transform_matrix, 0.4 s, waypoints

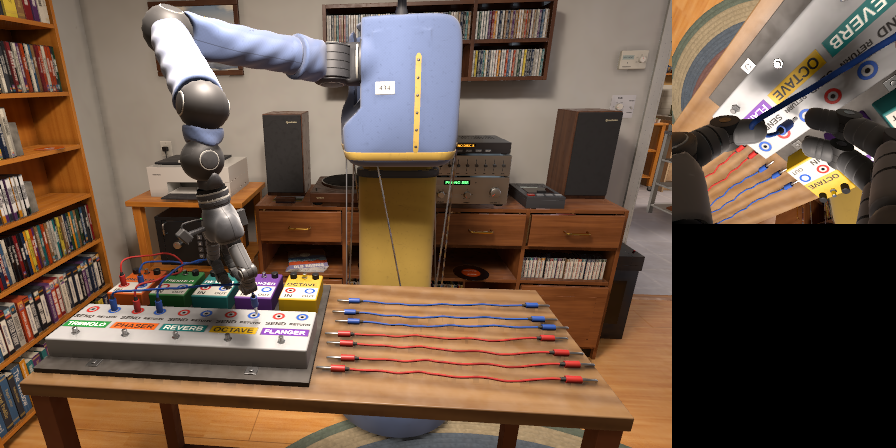R 841 -331 151, -1 17 -98, -72 -69 -11, 34, tips 0 -28 158, 15 28 160, -15 29 160. Base. Camera 1542 -35 537, -94 -13 -33, -13 99 -1
matrix: 0.697 -0.717 -0.013 0.841 -0.705 -0.687 0.175 -0.331 -0.134 -0.113 -0.984 0.151; gripper: 0.034; thumb: 0.000 -0.028 0.158; index: 0.015 0.028 0.160; middle: -0.015 0.029 0.160
base: 0.000 0.000 0.000

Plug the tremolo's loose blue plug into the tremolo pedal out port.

matrix: 0.703 -0.711 -0.014 0.842 -0.700 -0.695 0.163 -0.328 -0.126 -0.105 -0.986 0.152; gripper: 0.037; thumb: 0.000 -0.031 0.159; index: 0.015 0.029 0.160
